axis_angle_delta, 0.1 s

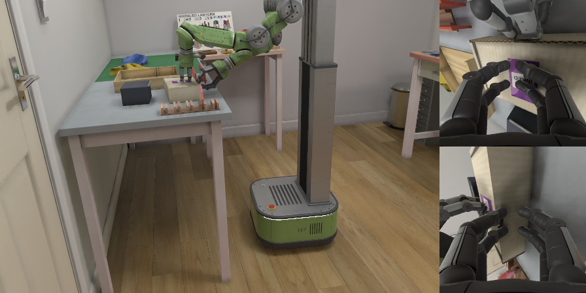R 472 64 945, 86 12 -50, -49 -7 -87, 15, tips 18 -15 147, 18 16 147, -18 16 147, -18 -16 147. L 546 66 982, 10 -50 -86, -2 86 -50, 6, tips 19 11 146, 18 -12 147, -18 -12 147, -18 12 147. Base. Camera 501 1908 1357, -5 -93 -38, -100 8 -6

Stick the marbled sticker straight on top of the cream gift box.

right position: 0.2 0.0 0.0; rotation: 0.11 0.81 0.57 0.1; gripper: 2.0; thumb: 0.1 -0.5 0.1; index: 0.0 0.0 0.0; middle: 0.0 0.0 0.0; ring: 0.0 0.0 0.0
left position: -0.4 -0.1 -0.6; rotation: 0.23 0.94 -0.25 0.6; gripper: 1.8; thumb: 0.1 1.1 0.4; index: 0.0 -0.1 0.0; middle: 0.0 -0.1 0.0; ring: 0.0 0.0 0.0
base: 0.0 0.0 0.0
